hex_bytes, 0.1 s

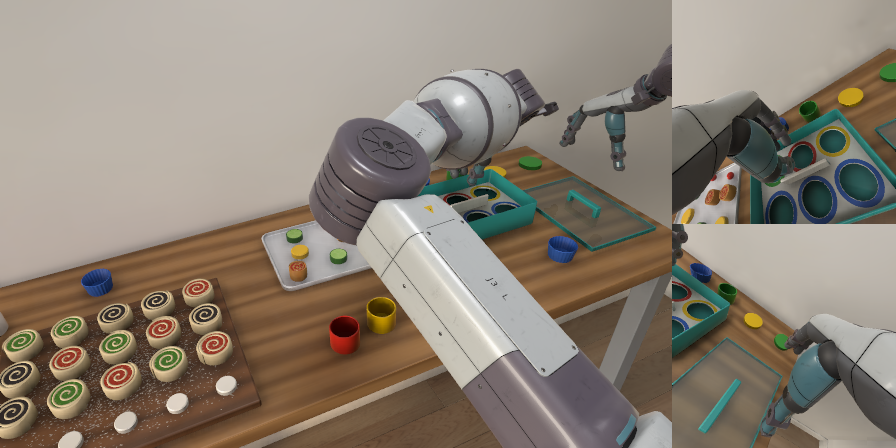R 568 559 1042, 0 100 1, -47 -1 88, 119, tips 21 -14 152, 30 130 154, 6 130 155. L 264 563 972, -2 100 5, 41 5 -91, 20, tips 21 -38 153, 30 -78 155, 6 -78 155. Camera 676, -3 58 82, 100 5 0

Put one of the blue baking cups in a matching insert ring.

8008018008008008000008008008008008008008008008007FF7FF800800800800BF980088D81A7F375A81A8008667B3
